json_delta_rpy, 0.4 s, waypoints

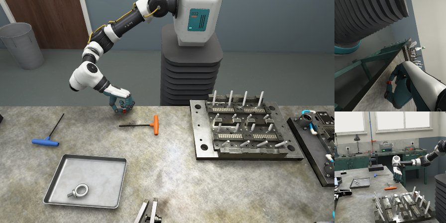R 427 -333 4, 46 16 -87, -28 96 3, 2, tips 18 34 106, 19 59 108, 6 43 69, -10 40 62, -21 40 55. Camera 1022 -208 686, -66 6 -75, 5 100 5

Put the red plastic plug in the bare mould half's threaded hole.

{"arm": {"position": {"x": 0.3, "y": 0.4, "z": 7.2}, "grip": 0.00, "thumb": {"thumb_x": 0.3, "thumb_y": 1.6, "thumb_z": -0.9}, "index": {"index_x": 0.2, "index_y": -2.2, "index_z": -0.7}, "middle": {"middle_x": 0.0, "middle_y": 0.0, "middle_z": -0.2}, "ring": {"ring_x": -0.1, "ring_y": -0.1, "ring_z": 0.0}, "little": {"little_x": 0.3, "little_y": 0.0, "little_z": -0.2}}}
